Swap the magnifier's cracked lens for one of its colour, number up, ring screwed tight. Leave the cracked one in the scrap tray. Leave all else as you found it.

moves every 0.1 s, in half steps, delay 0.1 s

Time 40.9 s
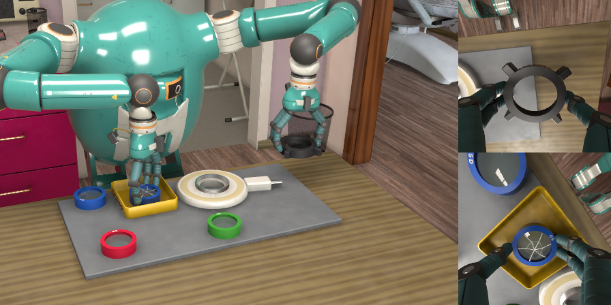C525 R461667550500600500524500597066t500457646i512540647m488541647e387608542 L550653587500600500596500527084t500552645i512452647m488451646e582588653

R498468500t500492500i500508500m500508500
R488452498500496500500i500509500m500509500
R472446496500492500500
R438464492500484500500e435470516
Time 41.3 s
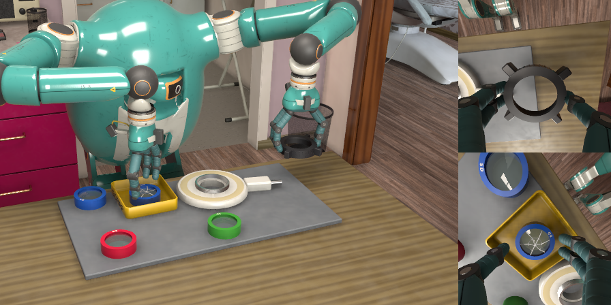C525 R460661550500600500523500597079t500450646i512547647m488547647e385605542 L550653587500600500596500527084t500552645i512452647m488451646e582588653

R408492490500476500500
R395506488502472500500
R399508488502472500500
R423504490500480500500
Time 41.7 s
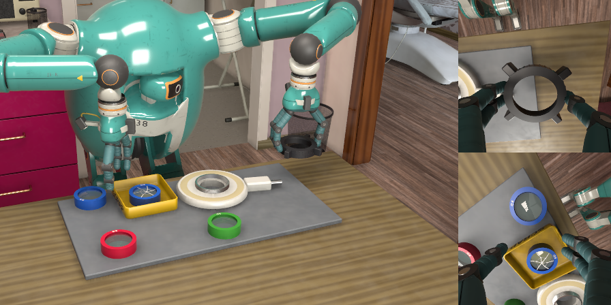C525 R440658547500600500504500600085t500449646i512550647m488551647e362600550 L550653587500600500596500527084t500552645i512452647m488451646e582588654

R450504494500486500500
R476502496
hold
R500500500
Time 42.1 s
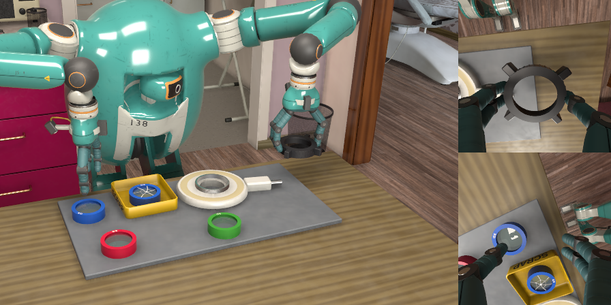C525 R431658546501600500495500600085t500449646i512550647m488551647e356599554 L550653587500600500596500527084t500552645i512452647m488451646e582588654

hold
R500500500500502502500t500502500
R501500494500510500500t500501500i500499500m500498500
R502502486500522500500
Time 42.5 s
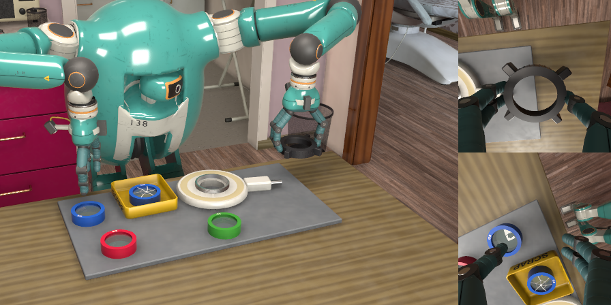C525 R431658546500600500497500600084t500450646i512550647m488551647e356599554 L550653587500600500596500527084t500552645i512452647m488451646e582588653

R503502482500530500500
R503502480500534500500i500499500
R503500480500534500500
R503502480500534500500
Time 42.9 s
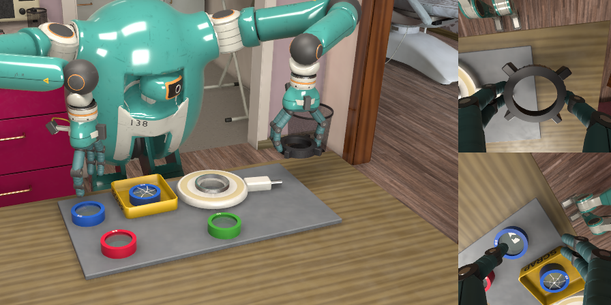C525 R431659543500600500516500599082t500450646i512550647m488549647e357599553 L550653587500600500596500527084t500552645i512452647m488451646e582588653

R503502480500534500500
R503502480500536502500e505492497
R503500480500536502500e505494497
R503500480498534500500
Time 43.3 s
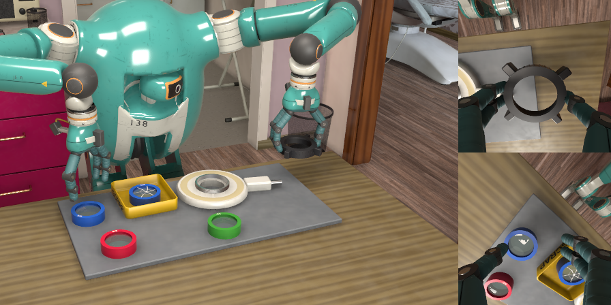C525 R432659538500600500544500590082t500450646i512549647m488549647e359599552 L550653587500600500596500527084t500552645i512452647m488451646e582589653

R503502482498534500500
R503502482500534500500
R503502482500534500500
R503504482500534500500
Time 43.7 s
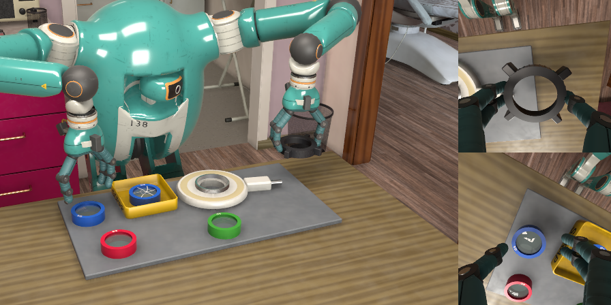C525 R433659534500600500563500578082t500450646i512549647m488549647e360600551 L550653587500600500596500527084t500552645i512452647m488451646e582589654

R502510484500528500500
R502518486500522500500
R501526492500512500500
R501532496
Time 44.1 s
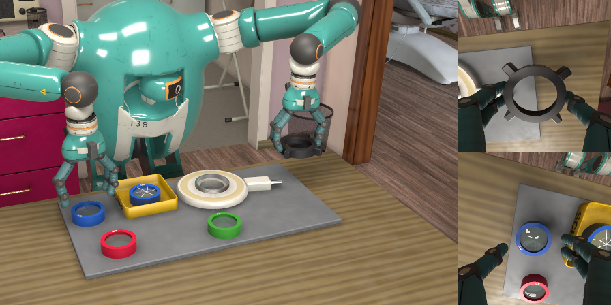C525 R433662530500600500579500561082t500450646i512549647m488549647e361602550 L550653587500600500596500527084t500552645i512452647m488451646e582589654

R500532500
R500526502
R502512502
R502504500
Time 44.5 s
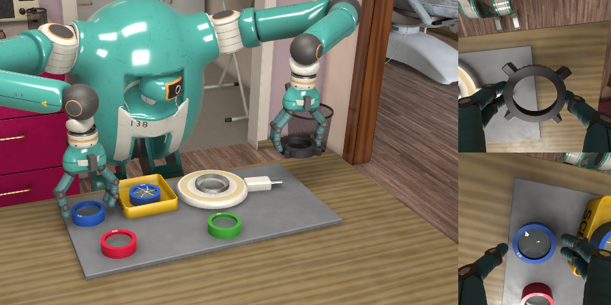C525 R433668530500600500579500561082t500450646i512549647m488549647e361604550 L550653587500600500596500527084t500552645i512452647m488451646e582589653

hold
hold
R498500500t500504500i500496500m500496500
Ri500495500
Rt500504500m500496500
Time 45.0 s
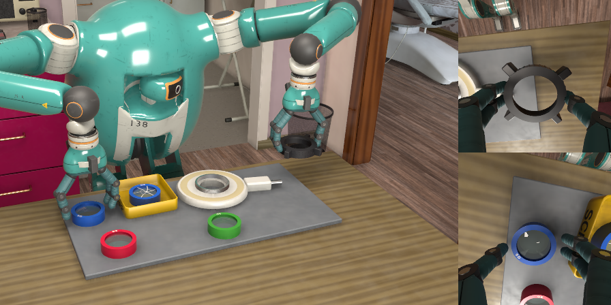C525 R433668530500600500579500561081t500450646i512549647m488548647e361604550 L550653587500600500596500527084t500552645i512452647m488451646e582589653

Rt500503500i500495500m500495500
Ri500495500m500495500
Rt500502500i500495500m500495500
Rt500503500i500495500m500495500
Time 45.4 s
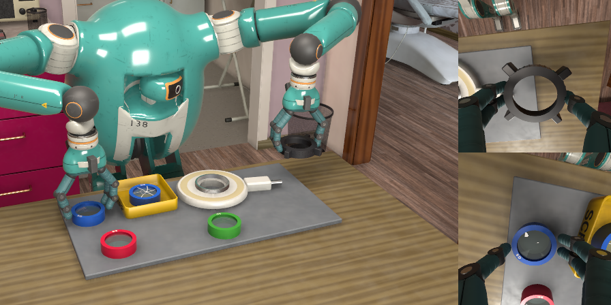C525 R433668530500600500579500561071t500454646i512543647m488543647e361604550 L550653587500600500596500527084t500552645i512452647m488451646e582589653

Rt500504500i500495500m500495500
Rt500505500i500495500m500495500
R500502502t500502500i500499500m500499500
Rt500507499i500495499m500495499
Rt500513499i500491499m500491499
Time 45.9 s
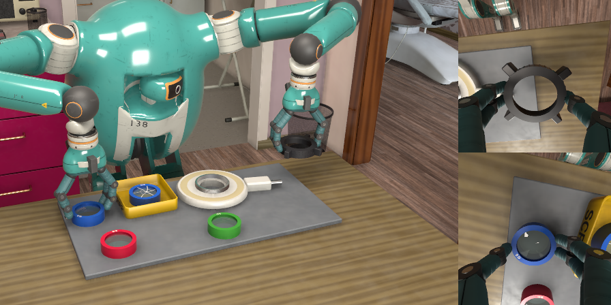C525 R433668530500600500579500561066t500456646i512539647m488539647e361604550 L550653587500600500596500527084t500552645i512452647m488451646e582589653

Rt500514498i500490498m500490498
Rt500515498i500489498m500489498
R500498500m500488498
R500482500i500489499
R502462500
R512436504e508468499
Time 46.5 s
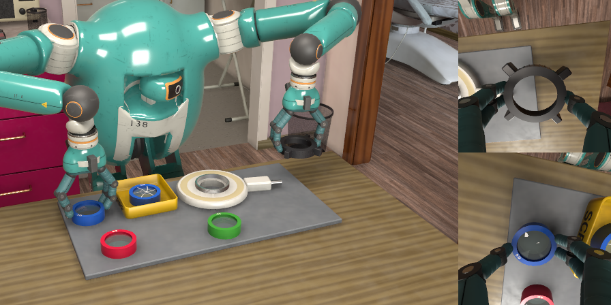C525 R433666531500600500579500561063t500458645i512538646m488538646e361603550 L550653587500600500596500527084t500552645i512452647m488451646e582589653

R527422510500494500500
R557442527500484500500
R583478541500476500500
R596498547500474500500
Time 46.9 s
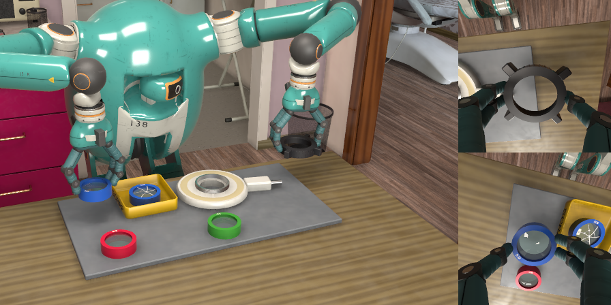C525 R440654534500600500576500565063t500458645i512538646m488538646e366598549 L550653587500600500596500527084t500552645i512452647m488451646e582589653

R602502548500474500500
R600502548500474500500e601508477
R598502548500474500500e597502485
R598502548500474498500e602506492 Lt500462495
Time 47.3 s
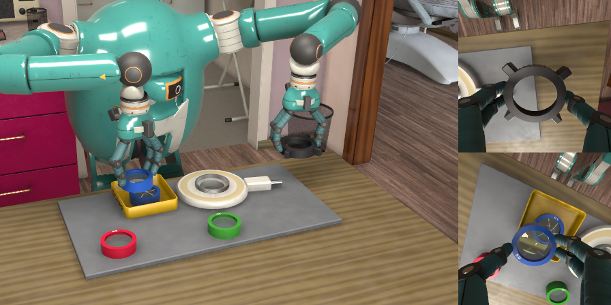C525 R463654545499600500560501580063t500458645i512538646m488538646e391601542 L550653587500600500596500527084t500552645i512452647m488451646e582589653

R600502548500474498500e602508497
R600502548500474498500e602504506
R596502547500474498500e601502514
R588504544500476500500e592502518
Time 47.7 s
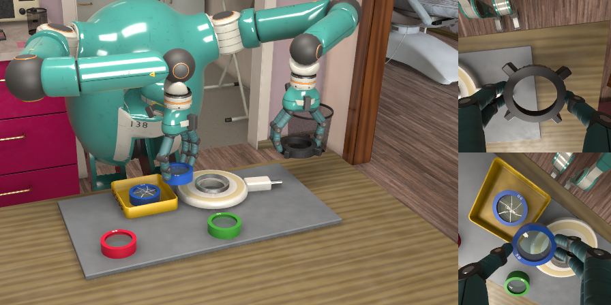C525 R482654555500600500545500589063t500458645i512538646m488538646e408602542 L550653587500600500596500527084t500552645i512452647m488451646e582589653

R577508538500478500500
R549518524500486498500
R522522512
R506516503
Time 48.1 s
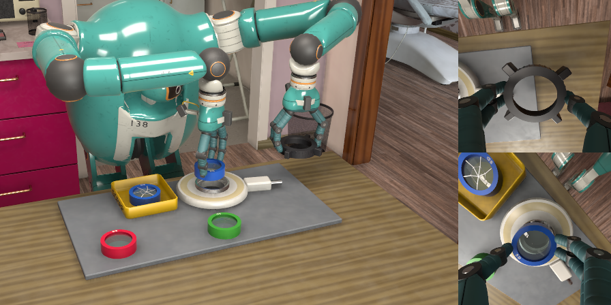C525 R498656563499600500531500595063t500458645i512538646m488538646e425603546 L550653587500600500596500527084t500552645i512452647m488451646e582589653

hold
hold
hold
R500502500
R500506500
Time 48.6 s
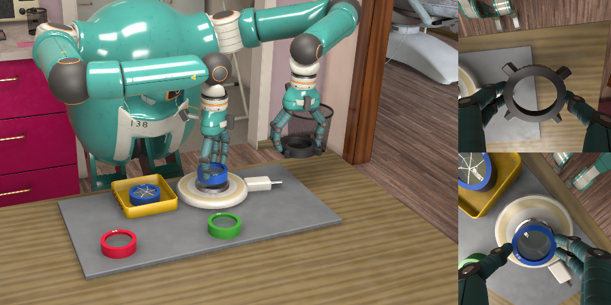C525 R499658563500600500530500595063t500458645i512538646m488538646e426604546 L550653587500600500596500527084t500552645i512452647m488451646e582589653

R500510502
R500512502
R500512500
R500510500
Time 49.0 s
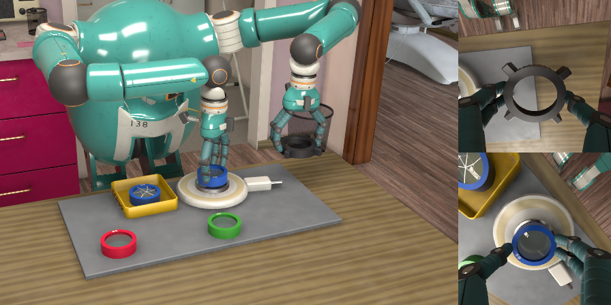C525 R499661563500600500530500595063t500458645i512538646m488538646e426606546 L550653587500600500596500527084t500552645i512452647m488451646e582589653

R500510500
R500512500
R500512500
R500510500
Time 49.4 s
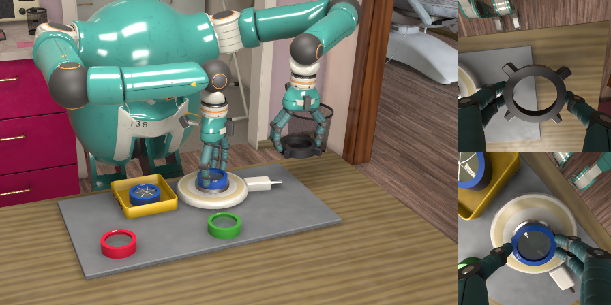C525 R499663563500600500530500595063t500458645i512538646m488538646e426607546 L550653587500600500596500527084t500552645i512452647m488451646e582589653

R500508500
hold
hold
Rt500511499i500491499m500491499
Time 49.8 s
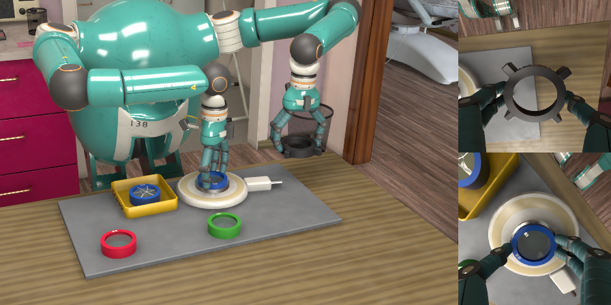C525 R499664563500600500530500595065t500457645i512539647m488539647e426608546 L550653587500600500596500527084t500552645i512452647m488451646e582589654

R500500500t500504500i500497500m500497500
Rt500499500i500501500m500501500
R500498500t500498500i500502500m500502500
R500488500t500497500i500503500m500503500
R498472498t500496500i500504500m500504500 L498500498
R491454495t500489500i500513500m500513500 L487500494
R477444490t500484500i500518500m500518500 L470500487
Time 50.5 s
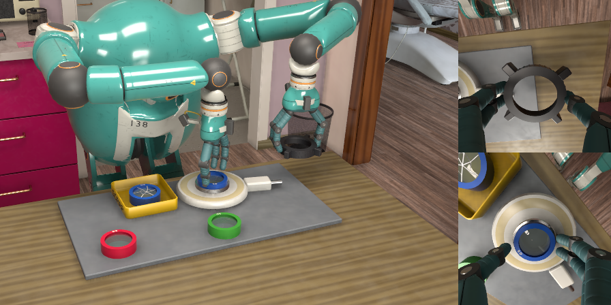C525 R498660563500600500530500595072t500453645i512542647m488542647e425606546 L549653586500600500596500527084t500552645i512452647m488451646e582589653

R451452478t500488500e453466489 L445500475
R422470466 L423502464
R409480458 L409502458e468496420
R407484457 L405502457e462498417
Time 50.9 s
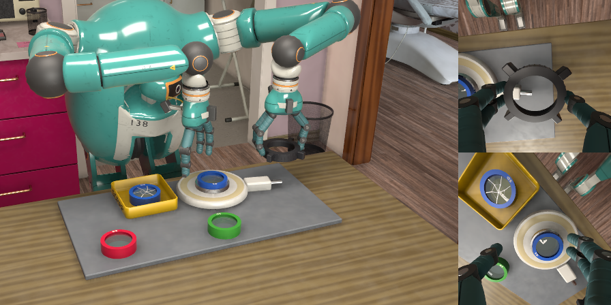C525 R484651556501600500531500595101t500440646i512559647m488559647e410600543 L534654579500600500596500527084t500552645i512452647m488451646e577589639

R409484460 L405502459e456498418
R409484460 L407502459e450498419
R409484460500500502500 L407502457
R409484460 L407504457
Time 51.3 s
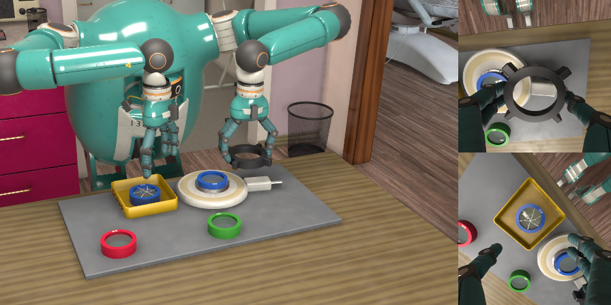C525 R464648547500600500530500595102t500440646i512559647m488559647e389599542 L514654570500600500596500527084t500552645i512452647m488451646e566588621

R413484460 L417504463
R421486463 L432508469
R440488472e447486518 L456516481
R462492484 L481522491
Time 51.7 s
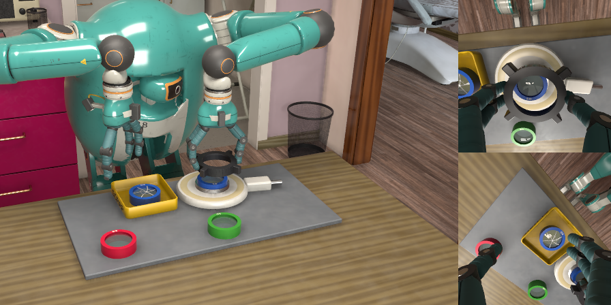C525 R447644540500600500530500595102t500440646i512559647m488559647e373597546 L499656563500600500596500527084t500552645i512452647m488451646e556590610

R483496493 L498516498
R496500497
hold
hold
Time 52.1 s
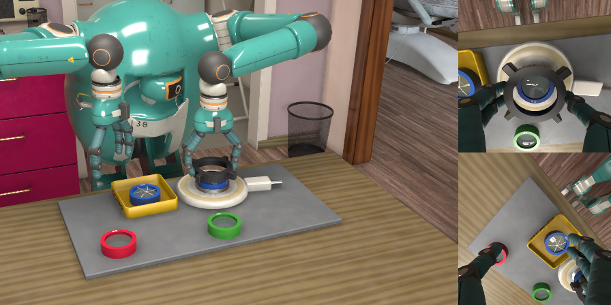C525 R445644539500600500530500595102t500440646i512559647m488559647e371596547 L499658563500600500596500527084t500552645i512452647m488451646e555591610

R500500500 L499510504
L499522504
L499526504
L500522502
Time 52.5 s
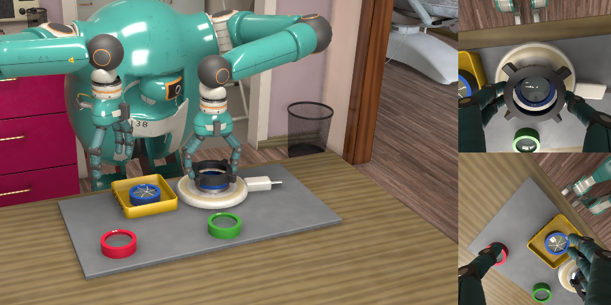C525 R445644539500600500530500595102t500440646i512559647m488559647e371596547 L498661563500600500596500527084t500552645i512452647m488451646e556592609

L500516500
L500510500
hold
L500502500
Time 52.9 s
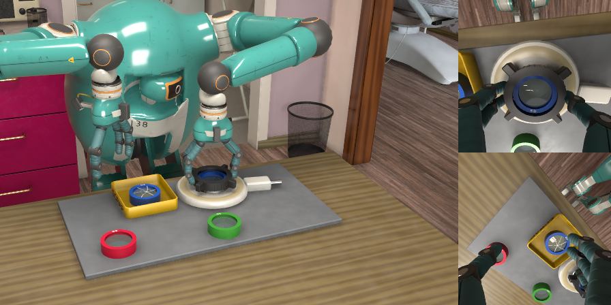C525 R445644538500600500530500595102t500440646i512559647m488559647e371596547 L498665563500600500596500527084t500552645i512452647m488451646e556594609

hold
hold
L500500500500504498500
L500502500500508498500
L500506500500518500500
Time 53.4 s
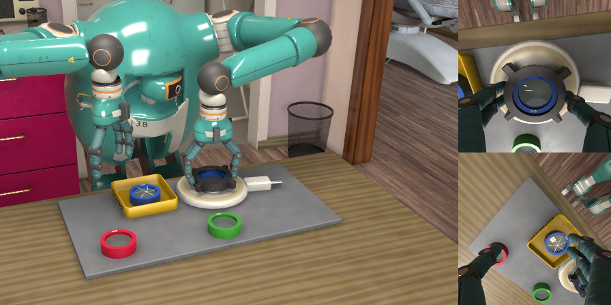C525 R445644539500600500530500595102t500440646i512559647m488559647e371596547 L498665563500600500597500524084t500552645i512452646m488451646e556594609

L500506500500532500500
L500506500500548498500
L500506500500566498500
L500506500500580500500
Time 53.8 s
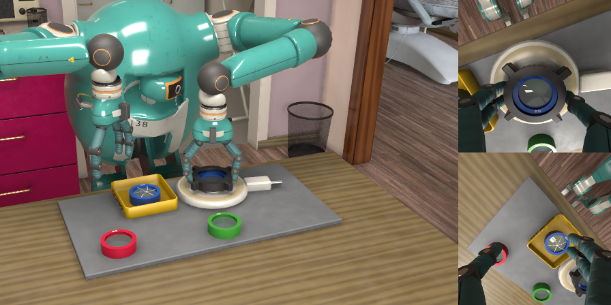C525 R445644539500600500530500595102t500440646i512559647m488559647e371596547 L499665563500600500600500491084t500552645i512452646m488451646e556595609

L502504500500586500500
L502504500500588498500
L500506500500588498500
L500504498500590500500
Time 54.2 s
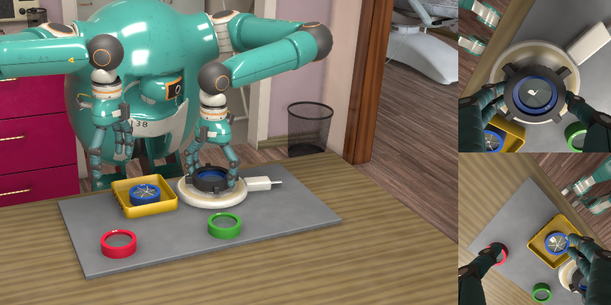C525 R445644539500600500530500595102t500440646i512559647m488559647e371596547 L499665563500600500579500439084t500552645i512452646m488451646e557597609

L500504498500590500500
L500506500500590500500
L500504500500590500500
L500504500500590500500
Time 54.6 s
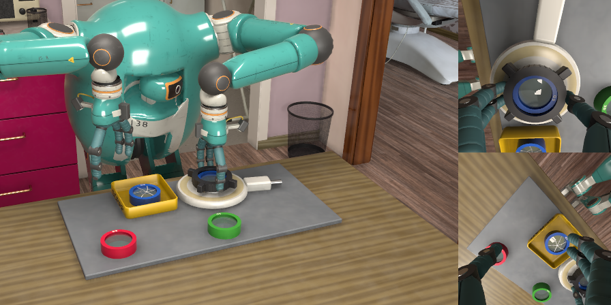C525 R445644539500600500530500595102t500440646i512559647m488559647e371596547 L499665563500600500526500403084t500552645i512452646m488451646e557599609

L500506500500588500500
L500506500500590500500
L500504498500590500500
L500504498500592500500
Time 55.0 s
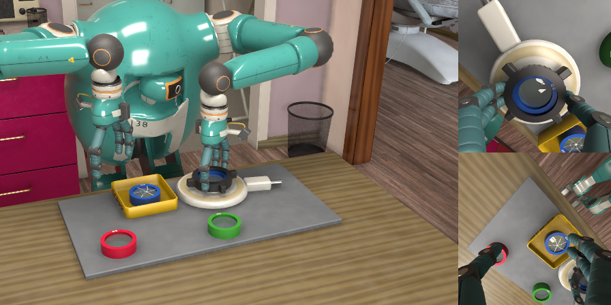C525 R445644539500600500530500595102t500440646i512559647m488559647e371596547 L499665563500600500455500411084t500552645i512452646m488451646e557601609

L500506500500590500500
L500506500500590500500
L500504500500590500500
L500504498502590500500
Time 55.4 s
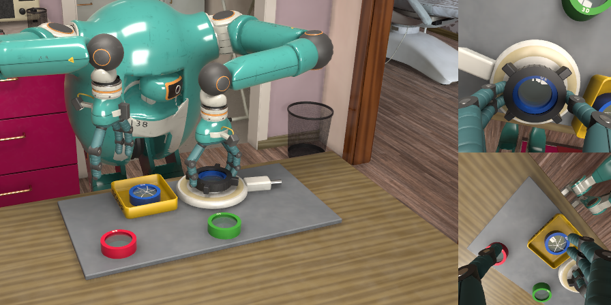C525 R445644539500600500530500595102t500440646i512559647m488559647e371596547 L499665563500600499413500450084t500552645i512452646m488451646e557602609

L500506498502588500500
L500506500500588500500
L500504500500590500500
L500506498500590500500
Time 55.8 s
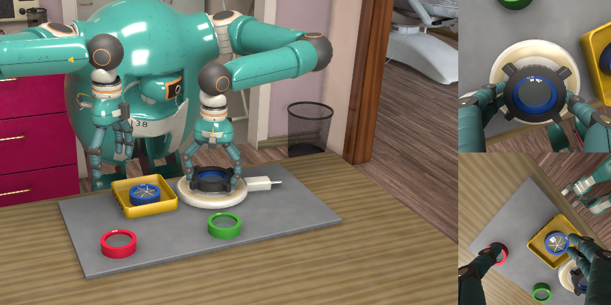C525 R445644539500600500530500595102t500440646i512559647m488559647e371596547 L499665563500600500402500521084t500552645i512452646m488451646e557603609

L500506498500590500500
L500504500500590500500
L500506498502590500500
L500506498502590498500
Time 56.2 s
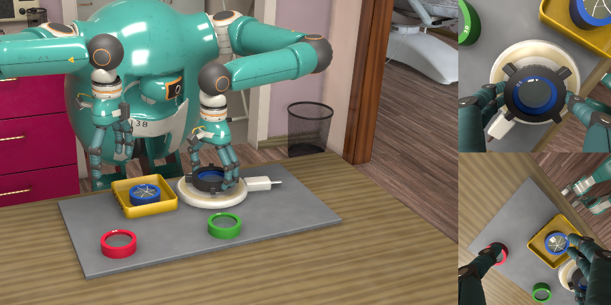C525 R445644539500600500530500595102t500440646i512559647m488559647e371596547 L499665563500600500429500571084t500552645i512452646m488451646e557604609

L500504500500590500500
L500506500500590500500
L500506498500588500500
L500504498500576500500
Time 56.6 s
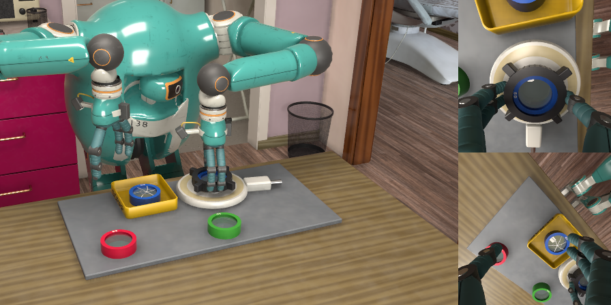C525 R445644539500600500530500595102t500440646i512559647m488559647e371596547 L498665563500600500488501599084t500553645i512452646m488452646e557605609

L502506498502562500500
L502506498500538500500
hold
hold
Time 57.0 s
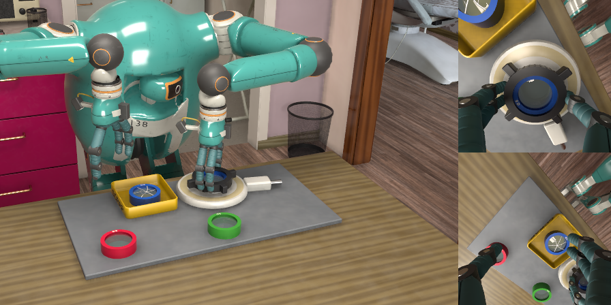C525 R445644539500600500530500595102t500440646i512559647m488559647e371596547 L498665563500600499525501597084t500553645i512452646m488452646e557606609

L502502498t500468497i500523497m500524498
L502498498t500488500i500509500m500509500
Lt500501500i500499500m500499500
L502498498t500502500i500498500m500498500
Lt500503500i500497500m500497500
L502496500t500503500i500496500m500496500
L502488500500498500500t500506500i500492500m500493500
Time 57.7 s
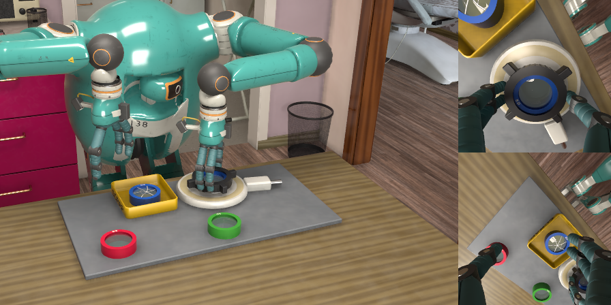C525 R445644539500600500530500595102t500440646i512559647m488559647e371596547 L499665563500600499525501597090t500556645i512449646m488449647e557606609

L500480502502492500500t500504500
L500476502502480500500t500501500i500496500
L500476500500464500500
L500482500500436500500
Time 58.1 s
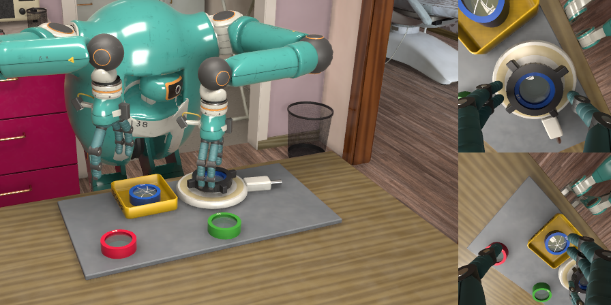C525 R445644539500600500530500595102t500440646i512559647m488559647e371596547 L499661563500600500514500599100t500560645i512443647m488443647e557603609

L500492500500410498500t500499500
L500496500500400498500
L500498500500396500500e498488500
L500498500498396500500
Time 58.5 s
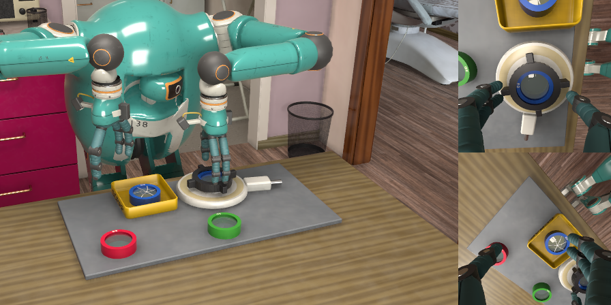C525 R445644539500600500530500595102t500440646i512559647m488559647e371596547 L499659563500600500460500592099t500559645i512443647m488443647e557602609

L500500500498396500500
L500500500500398500500
L500500500500398500500
L500500500500396500500
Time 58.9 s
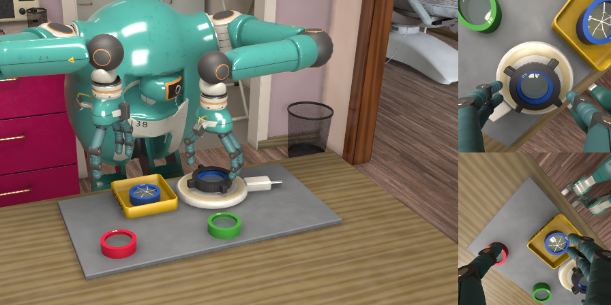C525 R445644539500600500530500595102t500440646i512559647m488559647e371596547 L499658563500600500408500538099t500559645i512443647m488443647e557600609

L500502500500396500500e502492502
L500500500500398500500
L500500500500398500500
L500500500498396500500
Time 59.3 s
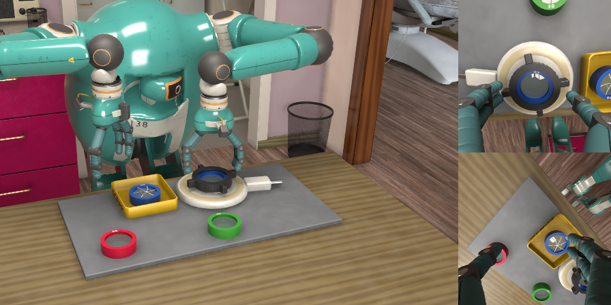C525 R445644539500600500530500595102t500440646i512559647m488559647e371596547 L499658563500600500407500464099t500559645i512443647m488443647e557599609

L500500500498398498500e498490500
L500500500500398500500
L500500500500396500500
R500500500 L500500500500398500500e496488499
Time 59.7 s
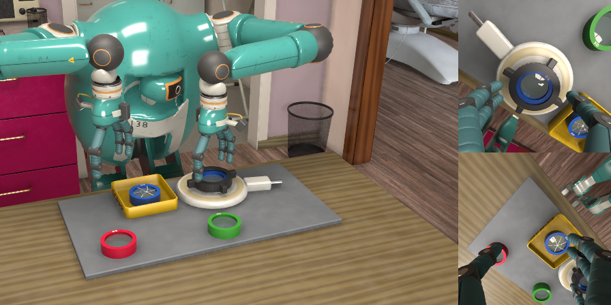C525 R445644539500600500530500595102t500440646i512559647m488559647e371596547 L499658563500600500458500409099t500559645i512443647m488443647e557598609

L500500500500398500500
L500500500500396500500
L500504500500396500500
L500504500500398500500
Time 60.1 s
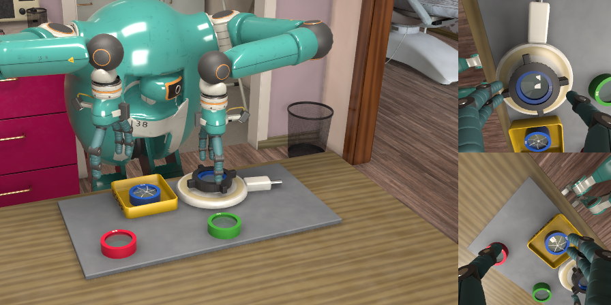C525 R445644539500600500530500595102t500440646i512559647m488559647e371596547 L499659563500600500541500409099t500559645i512443647m488443647e557595609

L500506500500400500500
L500512500500422500500e498494500
L500520500500452500500
L500524500500474500500
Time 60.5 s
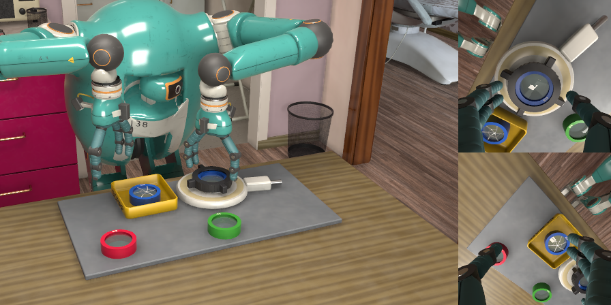C525 R445644539500600500530500595102t500440646i512559647m488559647e371596547 L499661563500600500587500451099t500559645i512443647m488443647e556595609

L500526500500488500500
L500516500
hold
hold
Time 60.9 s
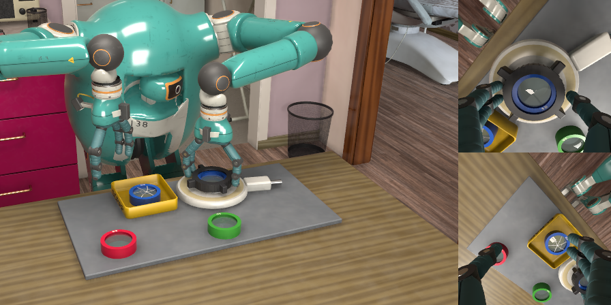C525 R445644539500600500530500595102t500440646i512559647m488559647e371596547 L499665563500600500591500459099t500559645i512443647m488443647e556597609

L500500500500516500500
L500502500500536500500
L500502500500568500500
L500500500500594500500
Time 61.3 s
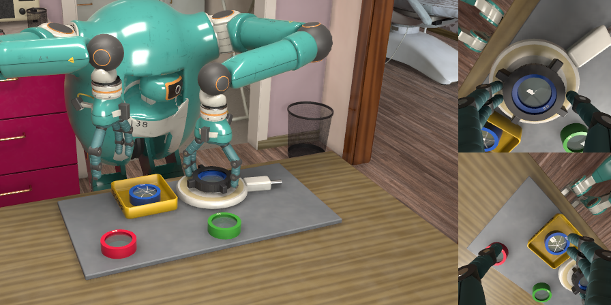C525 R445644539500600500530500595102t500440646i512559647m488559647e371596547 L499665563500600500582500443099t500559645i512443647m488443647e556598609

L502500500500606500500
L502500500500606500500
L500500500500608500500e500502500
L500500500500608500500
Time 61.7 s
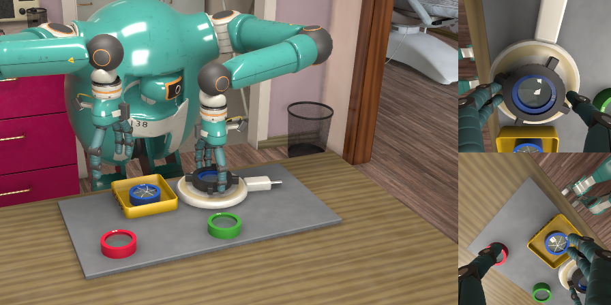C525 R445644539500600500530500595102t500440646i512559647m488559647e371596547 L499665563500600500518500402099t500559645i512442647m488443647e557599609

L500500500500608500500
L502502500502610500500
L500500500500610500500
L500500500500608500500
